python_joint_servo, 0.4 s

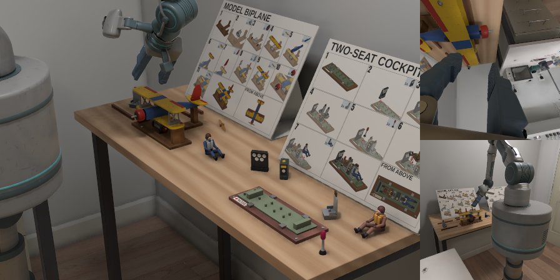R joints 28 45 120 56 50 -131, 450 -43 186, 8 68 -73, -81 47 35, 54. Torso joints 337. Base. Camera -704 -1334 726, 68 62 -39, 66 -75 -4
arm.servo_j([0.484, 0.788, 2.096, 0.980, 0.867, -2.295])
arm.gripper.move(0.054)
torso.move(0.337)
base.move(0.000, 0.000, 0.000)

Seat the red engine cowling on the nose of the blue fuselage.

arm.servo_j([0.544, 0.841, 2.217, 1.118, 0.889, -2.065])
arm.gripper.move(0.026)
